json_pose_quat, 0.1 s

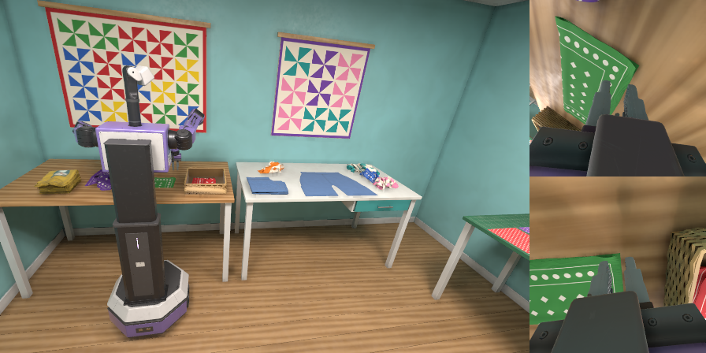R 525 -140 83, 9 1 -100, 7 -100 0, 21. L 532 212 84, -39 -29 -87, 90 10 -43, 21. Base. Camera -1442 -371 881, 89 -23 -39, -21 -97 9
{"right": {"position": [0.525, -0.140, 0.083], "rotation": [0.004, -0.998, -0.034, -0.045], "gripper": 0.021}, "left": {"position": [0.532, 0.212, 0.084], "rotation": [0.057, -0.624, -0.740, 0.245], "gripper": 0.021}, "base": [0.000, 0.000, 0.000]}

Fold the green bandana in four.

{"right": {"position": [0.525, -0.141, 0.088], "rotation": [0.000, -0.997, 0.060, -0.043]}, "left": {"position": [0.521, 0.197, 0.097], "rotation": [0.069, -0.690, -0.689, 0.211]}}
